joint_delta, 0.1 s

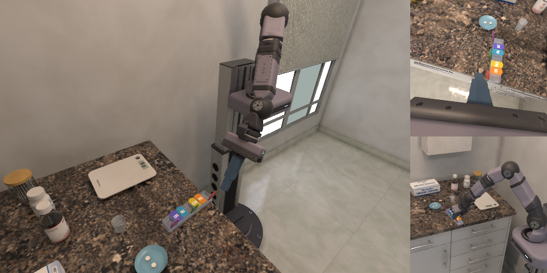R joints 51 32 113 -68 17 -87, 324 -449 93, 8 -53 -84, -99 -15 0, 0. Torso joints 912. Camera 675 -819 607, -66 53 -54, 61 79 2

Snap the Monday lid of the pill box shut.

R514550463479493526501
